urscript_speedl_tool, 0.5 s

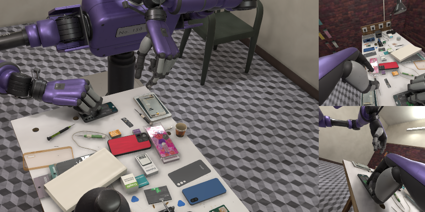R -185 1101 1288, 60 79 13, 80 -59 -10, 0, tips 37 77 141, 30 84 218, 11 76 130, -18 70 116, -39 68 105. L 15 926 1291, -32 92 -23, -62 -2 78, 28, tips 26 -44 218, 27 -120 219, 11 -76 129, -17 -70 116, -38 -69 104. Camera 1126, 5 64 77, 100 -8 0

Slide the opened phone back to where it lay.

speedl(in_tool([-0.001, -0.002, 0.003, 0.00, 0.00, 0.00]), a=5) # right
rq_move(255) # right
set_thumb([0.000, 0.000, 0.000]) # right
set_index([0.000, 0.000, 0.000]) # right
set_middle([0.000, 0.000, 0.000]) # right
set_ring([0.000, 0.000, 0.000]) # right
set_little([0.000, 0.000, 0.000]) # right
speedl(in_tool([-0.010, 0.000, -0.017, 0.01, 0.03, 0.00]), a=5) # left
rq_move(214) # left
set_thumb([0.000, 0.000, 0.000]) # left
set_index([0.000, 0.000, 0.000]) # left
set_middle([0.000, 0.000, 0.000]) # left
set_ring([0.000, 0.000, 0.000]) # left
set_little([0.000, 0.000, 0.000]) # left
